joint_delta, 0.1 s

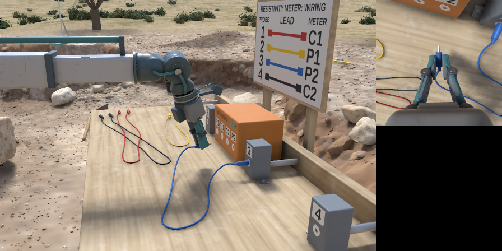R joints 6 90 166 166 8 -71 -22, 913 -58 71, 33 9 -94, 27 -96 0, 12. Torso joints 595. Base. Camera 654 -941 411, 23 92 -30, 97 -24 0

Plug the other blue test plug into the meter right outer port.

R479493511511452524640488 B500500500
